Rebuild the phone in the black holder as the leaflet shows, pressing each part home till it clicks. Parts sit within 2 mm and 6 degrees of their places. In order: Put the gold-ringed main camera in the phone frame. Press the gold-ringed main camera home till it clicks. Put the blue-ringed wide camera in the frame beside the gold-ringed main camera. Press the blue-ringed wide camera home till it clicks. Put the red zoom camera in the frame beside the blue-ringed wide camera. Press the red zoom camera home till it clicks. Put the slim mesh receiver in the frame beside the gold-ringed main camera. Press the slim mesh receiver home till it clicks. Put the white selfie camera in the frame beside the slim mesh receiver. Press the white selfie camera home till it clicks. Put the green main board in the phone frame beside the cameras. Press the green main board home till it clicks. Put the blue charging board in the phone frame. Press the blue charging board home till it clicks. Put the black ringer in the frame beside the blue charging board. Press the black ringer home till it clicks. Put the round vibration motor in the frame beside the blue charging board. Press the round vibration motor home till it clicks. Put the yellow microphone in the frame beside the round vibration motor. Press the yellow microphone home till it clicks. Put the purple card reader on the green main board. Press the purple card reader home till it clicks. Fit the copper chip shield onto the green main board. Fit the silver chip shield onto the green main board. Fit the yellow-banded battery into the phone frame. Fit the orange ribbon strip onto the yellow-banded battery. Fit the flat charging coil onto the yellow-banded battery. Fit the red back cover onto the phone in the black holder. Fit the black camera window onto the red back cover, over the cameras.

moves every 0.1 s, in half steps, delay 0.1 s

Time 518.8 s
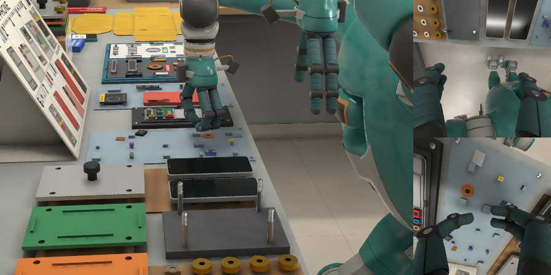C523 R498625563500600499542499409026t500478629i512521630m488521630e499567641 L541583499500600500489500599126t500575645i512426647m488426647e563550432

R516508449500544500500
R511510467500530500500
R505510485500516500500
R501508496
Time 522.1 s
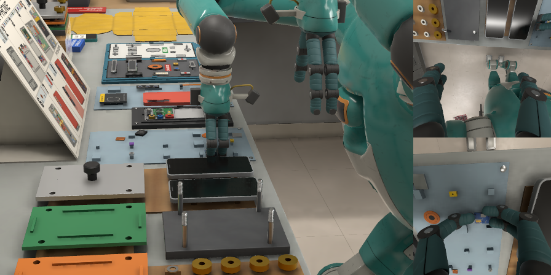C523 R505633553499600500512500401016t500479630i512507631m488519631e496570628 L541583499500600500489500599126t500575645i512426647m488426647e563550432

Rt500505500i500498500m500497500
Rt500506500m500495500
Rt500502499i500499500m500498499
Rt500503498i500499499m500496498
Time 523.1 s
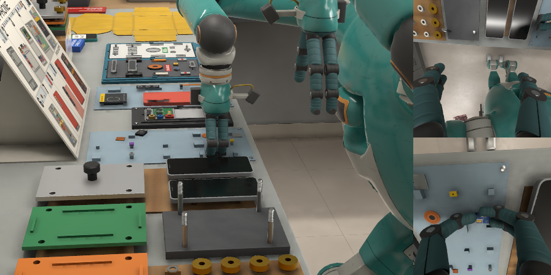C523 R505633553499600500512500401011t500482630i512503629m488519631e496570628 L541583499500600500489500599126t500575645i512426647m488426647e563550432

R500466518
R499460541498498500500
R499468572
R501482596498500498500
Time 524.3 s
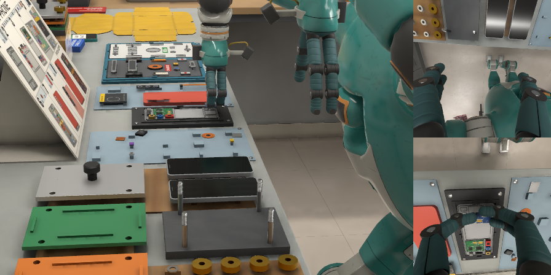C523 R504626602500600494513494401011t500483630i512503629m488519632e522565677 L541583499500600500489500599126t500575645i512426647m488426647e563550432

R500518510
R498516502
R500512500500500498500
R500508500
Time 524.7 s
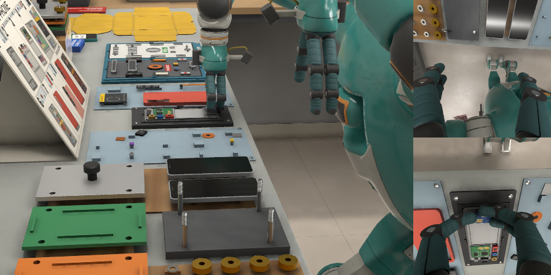C523 R504630604500600494513494401011t500483630i512503629m488519632e524566679 L541583499500600500489500599126t500575645i512426647m488426647e563550432

R500506500
hold
hold
Rt500503499m500495498
Rt500501499m500498499
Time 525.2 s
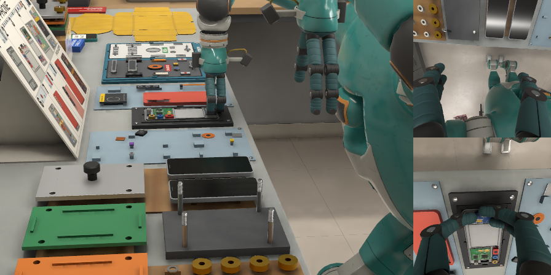C523 R504631604500600494513494401011t500483630i512503629m488519632e524566679 L541583499500600500489500599126t500575645i512426647m488426647e563550432

Rt500499500i500501500m500501500
Rt500498500i500503500m500503500
Rt500496500i500504500m500504500
Rt500495500i500505500m500505500
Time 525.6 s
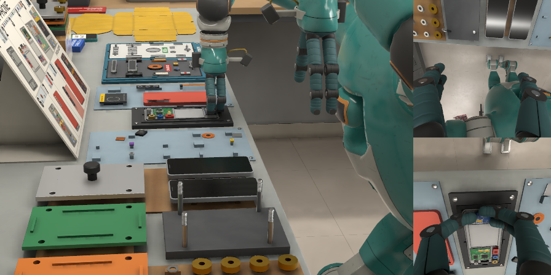C523 R504631604500600494513494401012t500482630i512503629m488520632e524566679 L541583499500600500489500599126t500575645i512426647m488426647e563550432

Ri500515501
Rm500500499
Ri500511501m500497499
Rt500500499
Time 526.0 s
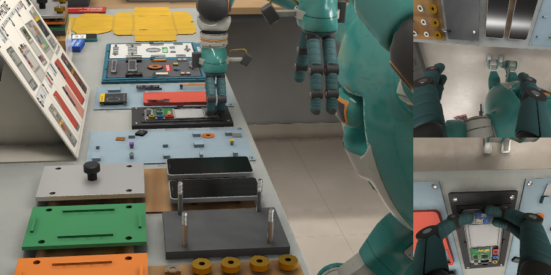C523 R504631604500600494513494401025t500478630i512515630m488524632e524566679 L541583499500600500489500599126t500575645i512426647m488426647e563550432

Ri500503501
R498498500t500501500
R500496500
R500490500496500501500
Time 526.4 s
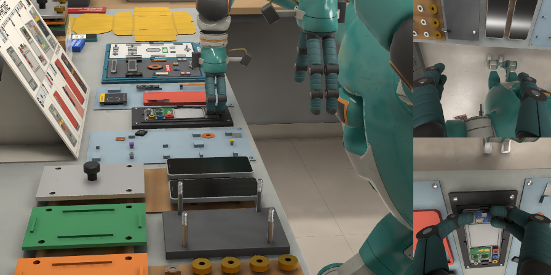C523 R504630604500600494513494401026t500478629i512521631m488521631e524566679 L541583499500600500489500599126t500575645i512426647m488426647e563550432

R500484498492500500500
R497488488492500500500
R493498479494500499500
R492502473494500499500
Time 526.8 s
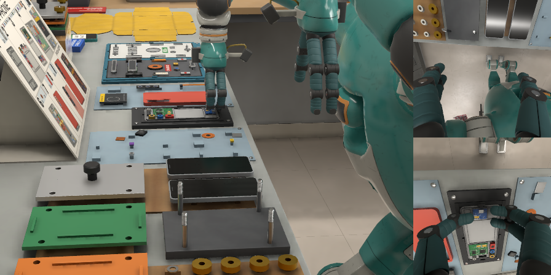C523 R504628602500599489513489402025t500478630i512521631m488521631e526566680 L541583499500600500489500599126t500575645i512426647m488426647e563550432

R492502473494500499500
R497508484496500499500
R499516496
R500522500
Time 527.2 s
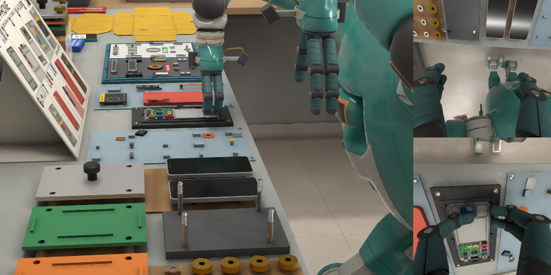C523 R502629597501599485513485402025t500478630i512521631m488521631e522567678 L541583499500600500489500599126t500575645i512426647m488426647e563550432

R500526500
R502530500e498506498
R502532498t500497504e498504500
R502534500t500495506
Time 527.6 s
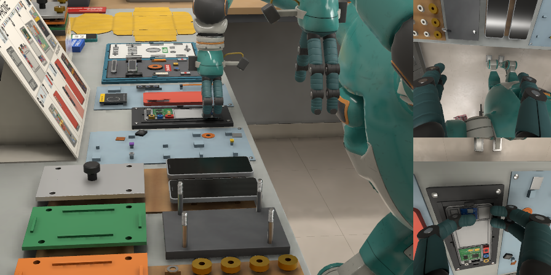C523 R502631598500599486513486402022t500482625i512521630m488521630e522568678 L541583499500600500489500599126t500575645i512426647m488426647e563550432

Rt500495507
Rt500494508
Rt500493509m500501501
Rt500492510i500501502
Rt500490510
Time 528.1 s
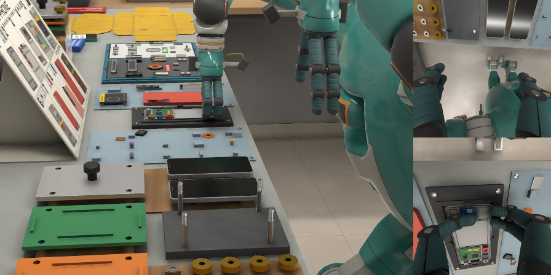C523 R502631597499599487514487402021t500482625i512520630m488520630e522567677 L541583499500600500489500599126t500575645i512426647m488426647e563550432

R504530501t500496508m500498501
R504508501t500501503i500496499m500495499
R502486500497498497500t500508499i500490496m500490496
R492472493498490498500t500513494i500485493m500486493
R478466484500480500500t500511494i500489496m500490496
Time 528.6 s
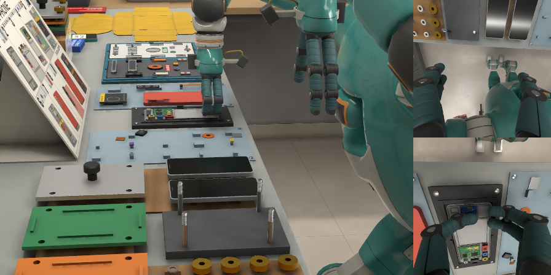C523 R502629597501599487515487402011t500486626i512515628m488514628e522567677 L541583499500600500489500599126t500575645i512426647m488426647e563551432

R469478478502474500500t500492505i500505504m500506504
R479494486t500488507
R493500495500496500500
hold
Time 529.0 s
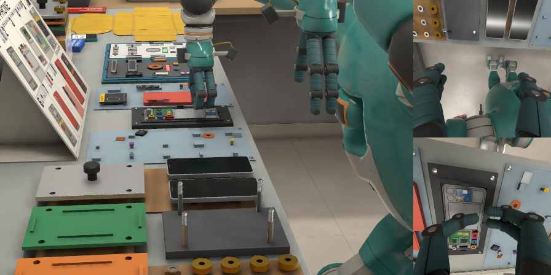C523 R497625594503599488528487405013t500484629i512515630m488515630e518567673 L541583499500600500489500599126t500575645i512426647m488426647e563550432

hold
R493498495500496500500
R486498491502488500500
R471498480504474501500
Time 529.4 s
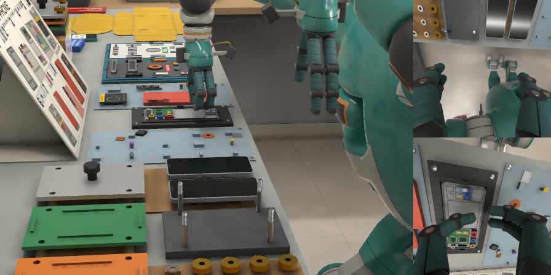C523 R496625593503599488530487406019t500481629i512517631m488517631e517567672 L541583499500600500489500599126t500575645i512426647m488426647e563550432

R454498469505462503500
R445498463505454503500
R442500460505450505500
R442500460505450505500
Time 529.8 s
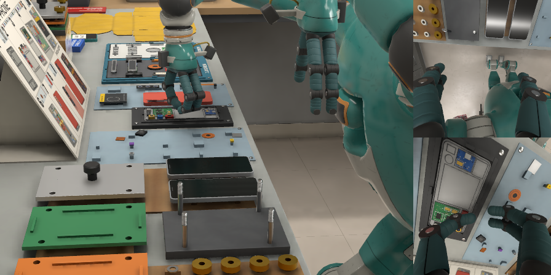C523 R486624586504600493557492419019t500481629i512517631m488517631e510569663 L541583499500600500489500599126t500575645i512426647m488426647e563550432

R442500461505450505500
R440502462504450507500e473500442
R440502460504450507500
R452504468503458505500
